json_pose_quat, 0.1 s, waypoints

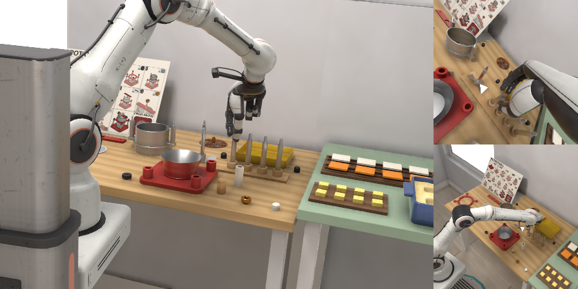R 695 -278 123, 0 0 -100, 97 26 0, 30, tips 22 41 176, 34 93 178, 9 93 178, -14 57 93, -30 56 84. Base. Camera -944 -441 596, 95 13 -30, 16 -98 8
{"arm": {"position": [0.695, -0.278, 0.123], "rotation": [0.001, -0.609, -0.793, -0.001], "gripper": 0.030, "thumb": [0.022, 0.041, 0.176], "index": [0.034, 0.093, 0.178], "middle": [0.009, 0.093, 0.178], "ring": [-0.014, 0.057, 0.093], "little": [-0.030, 0.056, 0.084]}, "base": [0.000, 0.000, 0.000]}

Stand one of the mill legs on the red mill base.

{"arm": {"position": [0.695, -0.277, 0.116], "rotation": [0.000, -0.609, -0.793, -0.001], "gripper": 0.029, "thumb": [0.021, 0.041, 0.176], "index": [0.034, 0.091, 0.177], "middle": [0.009, 0.093, 0.177], "ring": [-0.014, 0.057, 0.092], "little": [-0.029, 0.056, 0.083]}, "base": [0.000, 0.001, 0.001]}
